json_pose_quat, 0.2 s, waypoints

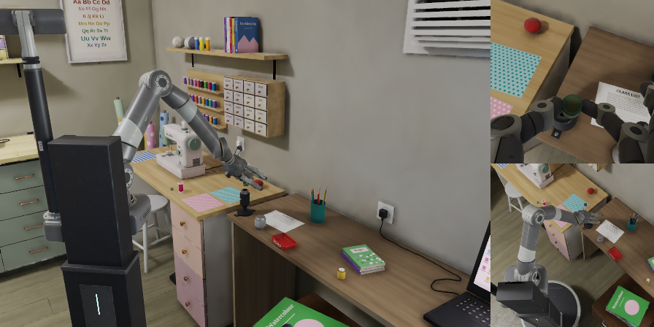R 607 -414 195, 58 -35 -74, -49 -87 3, 21, tips 0 -23 175, 30 96 176, 0 21 177, -30 103 173. Base. Camera -1233 -630 902, 94 11 -32, 11 -99 -1
{"arm": {"position": [0.607, -0.414, 0.195], "rotation": [0.104, 0.903, -0.229, 0.349], "gripper": 0.021, "thumb": [0.000, -0.023, 0.175], "index": [0.030, 0.096, 0.176], "middle": [0.000, 0.021, 0.177], "ring": [-0.030, 0.103, 0.173]}, "base": [0.000, 0.000, 0.000]}

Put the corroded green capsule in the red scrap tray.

{"arm": {"position": [0.575, -0.434, 0.193], "rotation": [0.117, 0.895, -0.265, 0.338], "gripper": 0.006, "thumb": [0.000, 0.001, 0.164], "index": [0.030, 0.097, 0.176], "middle": [0.000, -0.017, 0.158], "ring": [-0.030, 0.107, 0.170]}, "base": [0.000, 0.000, 0.001]}
